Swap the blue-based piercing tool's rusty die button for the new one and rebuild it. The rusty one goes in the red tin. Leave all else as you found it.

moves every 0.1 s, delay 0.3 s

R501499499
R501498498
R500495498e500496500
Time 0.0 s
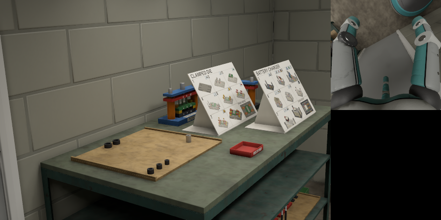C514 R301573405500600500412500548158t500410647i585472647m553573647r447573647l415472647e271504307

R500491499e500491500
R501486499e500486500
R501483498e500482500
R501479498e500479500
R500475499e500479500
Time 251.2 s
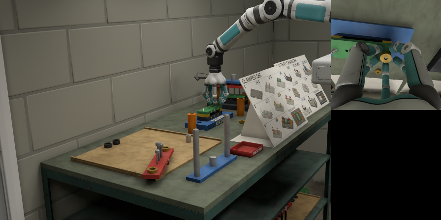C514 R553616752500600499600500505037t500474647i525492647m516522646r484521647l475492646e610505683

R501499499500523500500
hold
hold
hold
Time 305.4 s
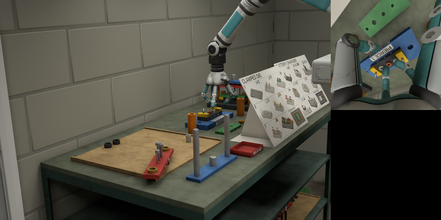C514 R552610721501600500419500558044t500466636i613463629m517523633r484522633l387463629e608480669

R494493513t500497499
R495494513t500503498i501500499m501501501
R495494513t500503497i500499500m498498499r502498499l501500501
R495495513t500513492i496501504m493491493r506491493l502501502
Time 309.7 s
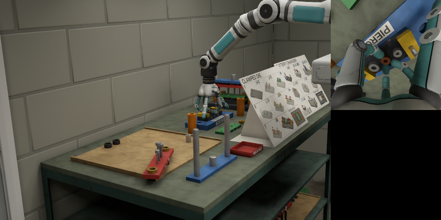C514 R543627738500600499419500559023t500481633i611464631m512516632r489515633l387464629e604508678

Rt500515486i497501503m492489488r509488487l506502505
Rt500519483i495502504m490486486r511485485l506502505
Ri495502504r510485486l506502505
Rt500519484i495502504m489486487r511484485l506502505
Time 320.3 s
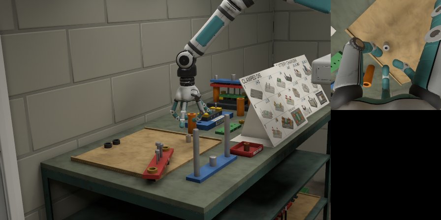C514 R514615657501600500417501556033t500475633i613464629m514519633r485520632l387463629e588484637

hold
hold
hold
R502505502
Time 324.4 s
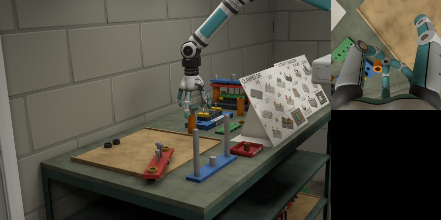C514 R521606676500600500418500558017t500484631i589471645m510513632r490513631l410471645e593478644

R520498549
R520499549
R520499550
R520499550
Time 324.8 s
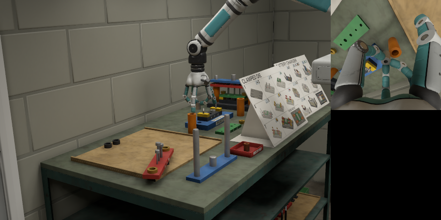C514 R529606698500600500418500558017t500484631i589471645m510513632r490513631l410471645e597480655

R520499549
R519502547
R518508545
R515517535
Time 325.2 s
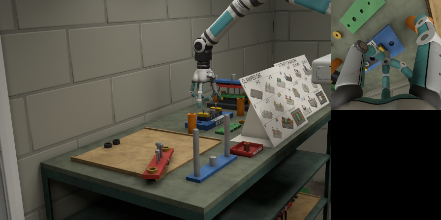C514 R537606720500600500418500558017t500484631i589471645m510513632r490513631l410471645e602484665

R509524520
R504524508
R502519502
R501511500
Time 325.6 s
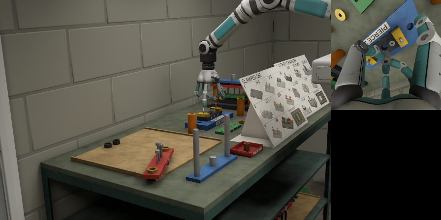C514 R543612737500600500418500558017t500484631i589471645m510513632r490513631l410471645e605494675

hold
R501500499
hold
hold
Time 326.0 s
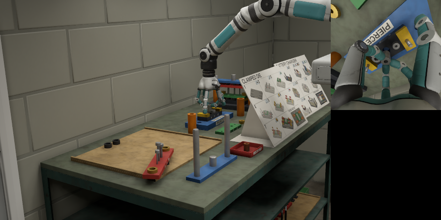C514 R544619738500600500418500558017t500484631i589471645m510513632r490513631l410471645e605501677

hold
hold
R501498499
hold
Rt500518486l501501500
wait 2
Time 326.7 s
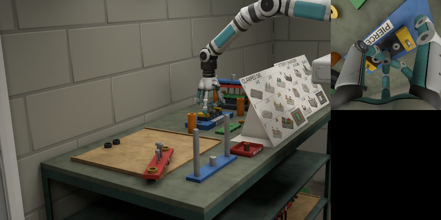C514 R544619738500600500418500558017t500484631i589471645m510513632r490513631l410471645e605501677

R501503499
R501506498t500517486r510486487
R501505499t500516486m491485486
hold
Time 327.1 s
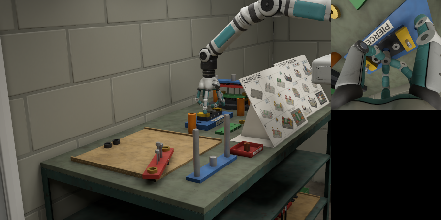C514 R544619738500600500418500558017t500484632i589471645m510513632r490513631l411472645e605501677

Rt500516488m491485487r509487488
hold
hold
R501499499499500500500
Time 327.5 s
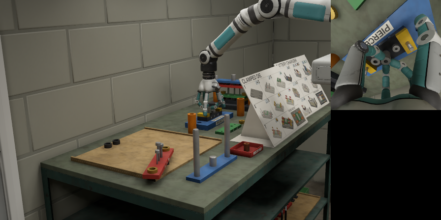C514 R544622738500600500418500558017t500484632i589471645m510513632r491513631l411472645e604503677

R502501499
R502503500
R501503500500500499500t500515488m491486487
hold
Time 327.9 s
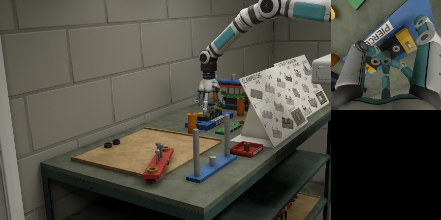C514 R544621738500600500418500558017t500484632i589471645m510513632r491513632l411472645e604503677

hold
hold
R502504499
R502508499
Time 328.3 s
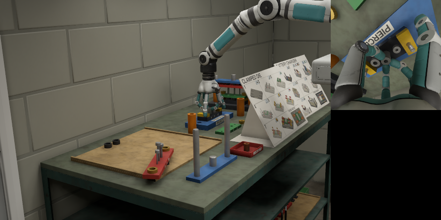C514 R544623738501600499418501558017t500484632i589471645m510513632r491513632l411472645e604505677

R501510499
R502509499
R502505499
hold
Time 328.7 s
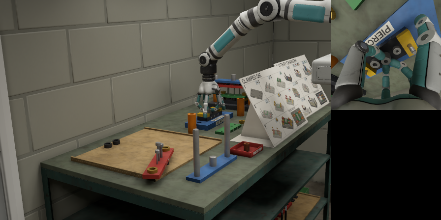C514 R544625738501600499418501558017t500484632i589471645m510513632r491513632l411471645e604506677

hold
Rt500511492m493489491r507490492
Rt500504497m498496497r502496497
Rt500499500m500500501r500501500
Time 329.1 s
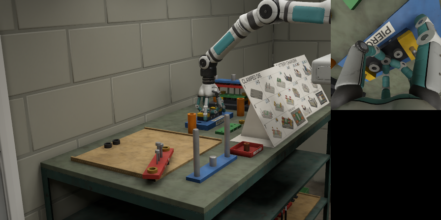C514 R544627738501600499418501558017t500484632i589471645m510513632r491513632l410471644e604508678

Rm500501500
Rt500499500m500501500r500501500
Rm501501499r499500499
Rt500496500i503499499m502502500r498502500l497499499
R501499500t500493500i510497495m504505500r496505500l494498497
Ri516495491m505505500r495506500l486495492
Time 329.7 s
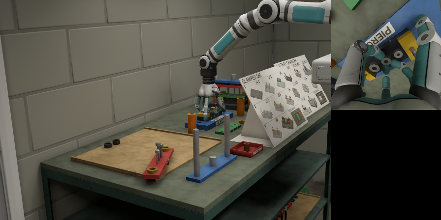C514 R544627738501600499418501558020t500482632i589471645m511515633r490515632l410471644e604508678

Ri515495490m504505500r497503500l487495492
Ri512496491m501502500l488496492
Ri508497493m500500501r500499501l490497492
R501497500i506498495l492498494
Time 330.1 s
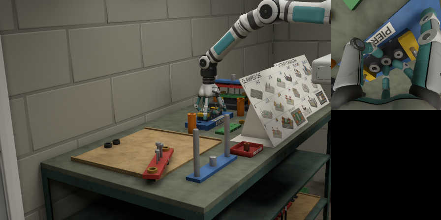C514 R544627738501600499418501558033t500476632i601468639m514519632r486520632l401468640e604508678

Rm499499500
R501497499i502499498l497499498
R501497499
hold
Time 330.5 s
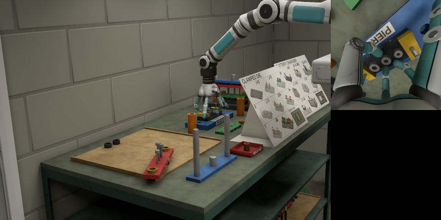C514 R544627738501600499418501558034t500475632i612464630m515520633r485520633l389464631e604508678

hold
Rl498499498
Rl498499498
hold
R501497500
R501491500
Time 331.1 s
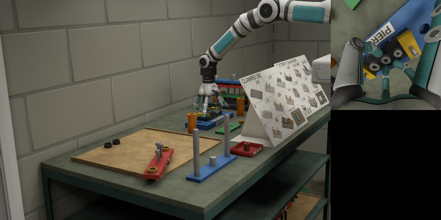C514 R544626738501600499418501558033t500475632i613463629m514520632r485519633l388464631e604507678

R501484499
R501482499
R501483500
R501490500
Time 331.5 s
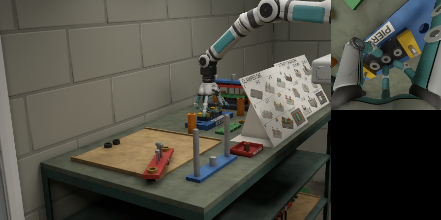C514 R544625738501600499418501558033t500475632i613463629m514520632r485519633l387463629e604506677

hold
hold
Rr500501500
Rt500492506m505506506r496507506
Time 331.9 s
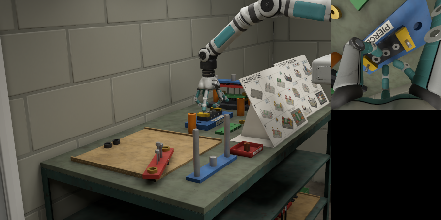C514 R544619738501600499418501558033t500475632i613463629m514520632r485519633l387463629e604502677

R502499499t500475514m516522515r484523515
Rt500450516m529540516r471539516
Rt500447508m530541508r471540508
Rt500461499m523532499r477532499
hold
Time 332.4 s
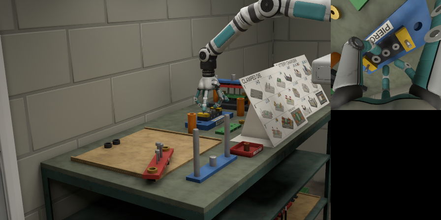C514 R544619738501600499418501558052t500466640i613463629m520527640r480527640l387463629e604502677

Rm506508498
Rr498503499
hold
Rt500502501m500499500
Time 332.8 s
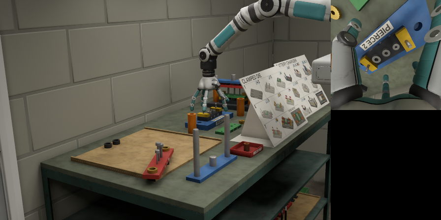C514 R544619738501600499418501558158t500412647i613463629m551570647r449570648l387463629e604502677

R501496500t500510500m497496500r502497500
R501492499t500513500m495494500r504494500
R502488498m494493500r506492500
R502485497t500507499m494492499r506492499
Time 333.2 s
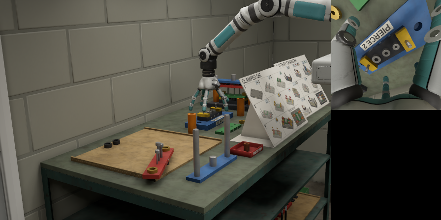C514 R544619738501600499418501558158t500411647i613463629m553573647r447573647l387463629e604502677

R504483493t500505500m494492500r506492500
R506483489t500505500m494491499r506492499
R509485483t500505500m494491500r506491500
R512489477t500506500m494491500r507491500
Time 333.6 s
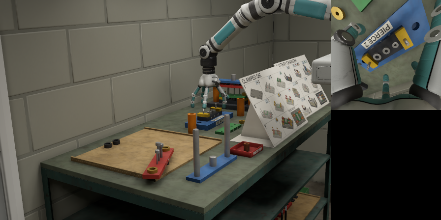C514 R544615737501600499418501558140t500424647i613463629m546564647r454564647l387463629e605498676

R514494473t500506500m493491500r507491500
R515497471500501501500t500507500m493491500r507491500
R515499471t500507500m493491500r507490500
R515499471t500508500m493491500r507490500
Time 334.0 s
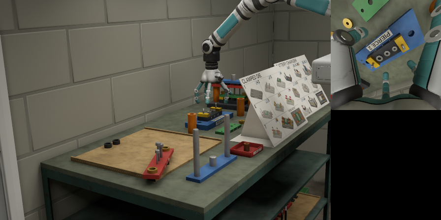C514 R548609730501600500418501558118t500431646i613463629m539553647r461554647l387463629e607486672

R515501471t500508500m494492500r506491500
R514502471t500508500m497496500r503496500
R514507473t500509500m498497500r502497500
R513514476t500505500
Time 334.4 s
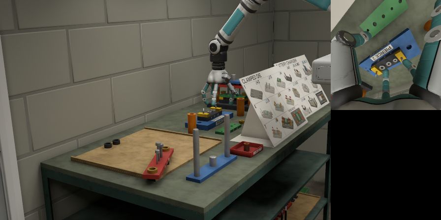C514 R554608718500600500419500559094t500440647i613463629m531542647r470542647l387463629e609476667

R510520482t500505500
R507523488t500501500m499499500r501499500
R504523494t500512497i497501503m494491497r506491497l502501502
R502522497t500502500i501500500m500499500r500500499l501500500
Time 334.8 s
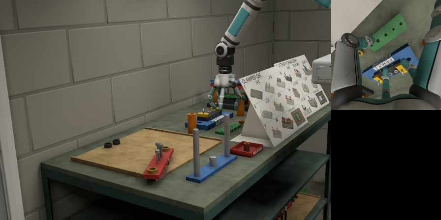C514 R559612706500600500419500559079t500450647i613463629m527538647r473537647l387463629e610471663

R501518499t500501500r499502500
R502515500t500497501i501500499m503504501
R502511500
R501508500l499500500
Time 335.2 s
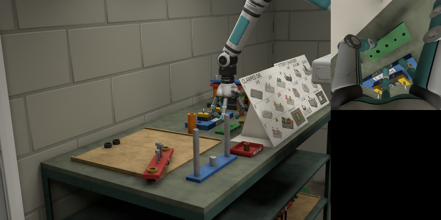C514 R561622702500600500419500559066t500458645i612464630m524533645r476532645l388464630e607476665

R501503500i503499497
R501501500
hold
Ri502499498
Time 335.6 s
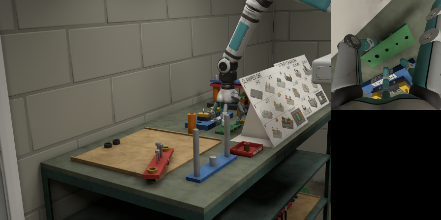C514 R561628702500600500419500559074t500455646i611464631m527537646r474537646l387463629e605480666

hold
R501502500501500501500
R500506501
R499509501
R500511501
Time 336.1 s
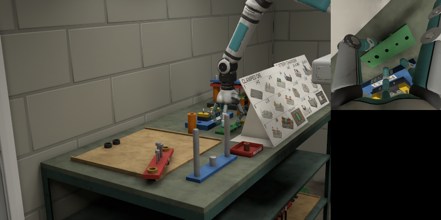C514 R561628702500600500419500559074t500455646i613463629m527537646r474537646l387463629e605481666

R501511500
R501509499
R501504500
R501501500
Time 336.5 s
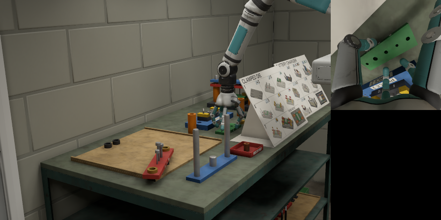C514 R560632703499600500419499559075t500455646i613463629m527537646r474537646l387463629e604484667

hold
hold
Rt500501500m499499500r501499500
Rt500505500m497496500r503496500
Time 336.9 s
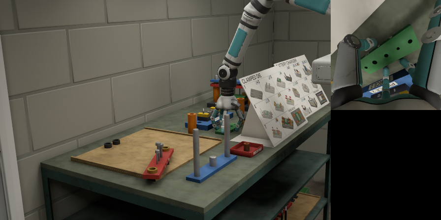C514 R560635703499600500419499559075t500455646i613463629m527537646r474537646l387464629e603486668

Rt500509500m495493500r505493500
Rt500511500m493491500r506491500
Rt500511500m493491500r506491500
Rt500501500i499500500m499500500r500499500
Rt500515493i497501502m494491495r507490495l502501502
Rt500529484i495502504m487481488r514480488l505501504
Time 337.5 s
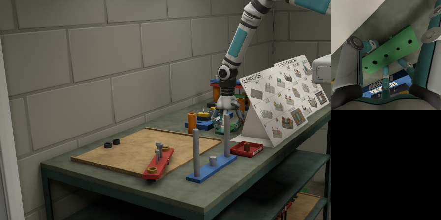C514 R561635703500600500419500559060t500461646i613463629m523531646r478531646l387464629e603486668

Rt500535480i495502505m484476485r517475485l507502506
Rt500533481i495502504m487477487r513476486l506502505
Rt500534481i496501503m489475488r511474487l506502505
Rm490474488l506502505
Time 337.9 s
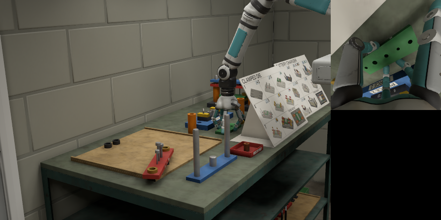C514 R561635702500600500419500559053t500464646i607465634m518528645r482528645l389464631e603486668

Ri496501503r510473486l506502504
hold
Ri499501501m492474487r509473487l503501502
R501497501m492473487r508472487l505502503
